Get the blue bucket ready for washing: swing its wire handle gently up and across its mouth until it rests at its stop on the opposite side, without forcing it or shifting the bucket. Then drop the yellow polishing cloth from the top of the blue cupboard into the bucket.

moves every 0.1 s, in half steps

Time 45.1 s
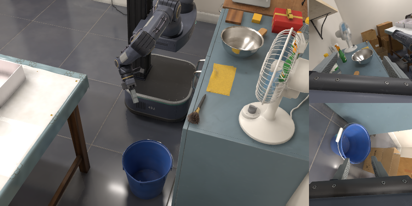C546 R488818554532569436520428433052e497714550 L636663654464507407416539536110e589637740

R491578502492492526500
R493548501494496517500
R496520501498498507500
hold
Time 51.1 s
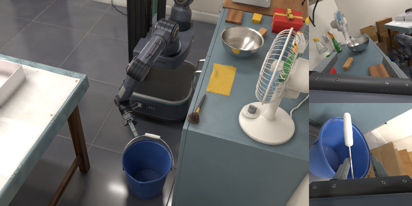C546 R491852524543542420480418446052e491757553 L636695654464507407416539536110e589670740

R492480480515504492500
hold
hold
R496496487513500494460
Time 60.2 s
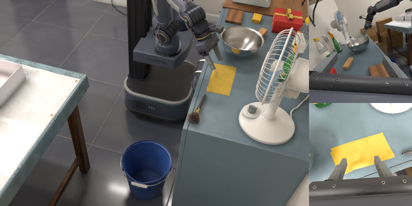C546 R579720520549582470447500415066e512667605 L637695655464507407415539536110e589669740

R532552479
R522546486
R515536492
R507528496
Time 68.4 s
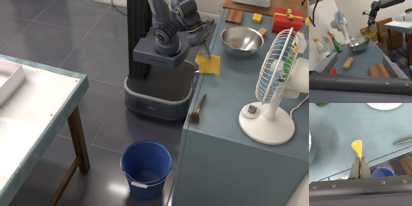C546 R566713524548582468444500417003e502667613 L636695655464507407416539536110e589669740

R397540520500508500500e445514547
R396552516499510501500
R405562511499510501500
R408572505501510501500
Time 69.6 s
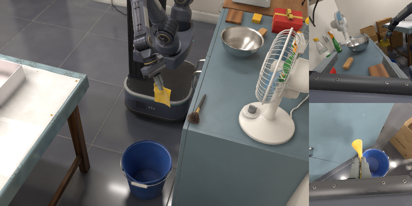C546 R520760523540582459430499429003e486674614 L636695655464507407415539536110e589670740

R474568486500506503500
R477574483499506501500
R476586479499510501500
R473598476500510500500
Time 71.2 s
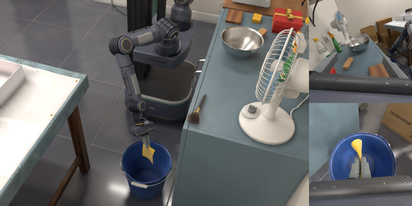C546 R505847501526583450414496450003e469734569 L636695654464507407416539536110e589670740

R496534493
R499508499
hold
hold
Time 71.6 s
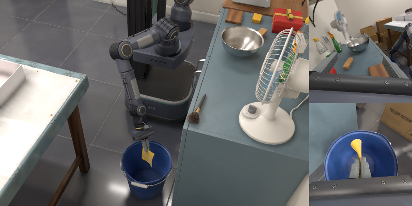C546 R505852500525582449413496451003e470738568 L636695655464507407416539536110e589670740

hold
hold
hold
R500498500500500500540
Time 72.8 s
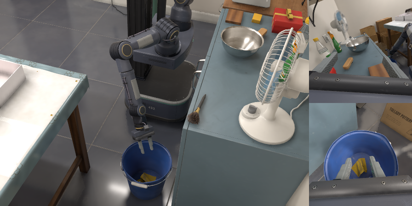C546 R505852500525583449413496451043e470738568 L636695654464507407416539536110e589670740

hold
hold
R498484507
R494462517
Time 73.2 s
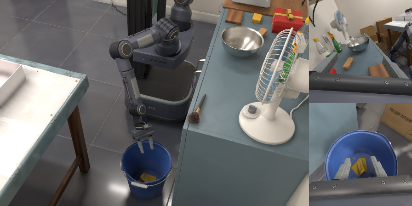C546 R505850501525583450413496451048e470737568 L636695654464507407416539536110e589670740

R486436526
R481418536
R481416539
R484426533
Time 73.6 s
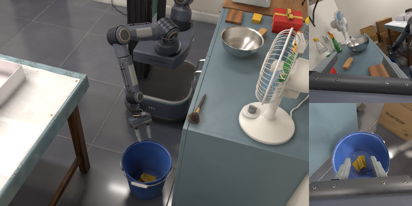C546 R501834508524583449413496451048e467722575 L636695655464507407416539536110e589670740

R490450522
hold
R500496503
hold
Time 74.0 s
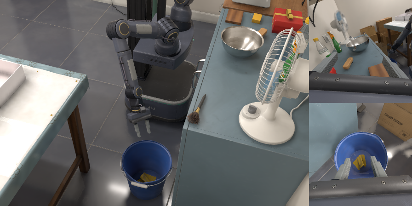C546 R500829510525583449413496451048e466716579 L636695654464507407416539536110e589670740

hold
hold
hold
hold
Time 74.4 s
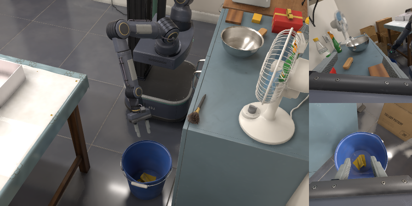C546 R500830510525583449413496451048e466716579 L636695654464507407416539536110e589670740

hold
hold
hold
hold
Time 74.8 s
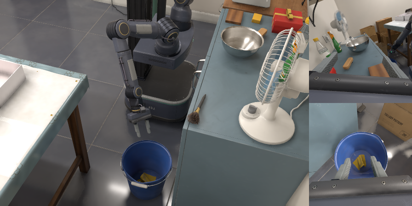C546 R500830510525583449413496451048e466716579 L636695654464507407416539536110e589670740

done
